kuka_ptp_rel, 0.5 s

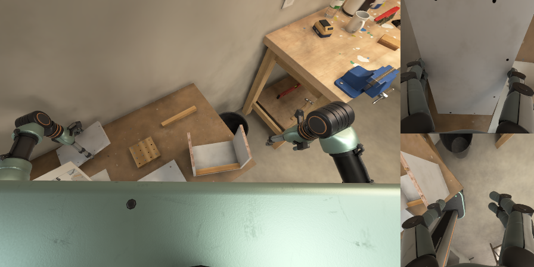R joints -13 36 136 35 -108 119, 342 -305 243, 12 0 -99, -6 -100 -1, 82, tips 0 -51 146, 12 49 148, -12 49 147. L joints 4 46 63 56 -75 15, 403 555 74, 5 -14 -99, -80 -60 4, 126, tips 0 82 141, 12 -80 143, -12 -80 143. Torso joints 841. Base. Camera 113 2 821, 42 0 -91, 1 -100 0

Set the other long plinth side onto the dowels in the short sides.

R: PTP_REL {A1 7.46, A2 -3.28, A3 -7.28, A4 14.93, A5 4.94, A6 -7.30}
R: GRIP(126.1)
R: SET_thumb({thumb_x 0.0, thumb_y -28.9, thumb_z -9.9})
R: SET_index({index_x 0.0, index_y 28.8, index_z -9.7})
R: SET_middle({middle_x 0.0, middle_y 28.1, middle_z -9.7})
L: PTP_REL {A1 -2.29, A2 0.62, A3 9.77, A4 17.02, A5 -2.49, A6 12.86}
L: SET_thumb({thumb_x 0.0, thumb_y -4.2, thumb_z 0.1})
L: SET_index({index_x 0.0, index_y 3.9, index_z 0.8})
L: SET_middle({middle_x 0.0, middle_y 4.0, middle_z 1.7})
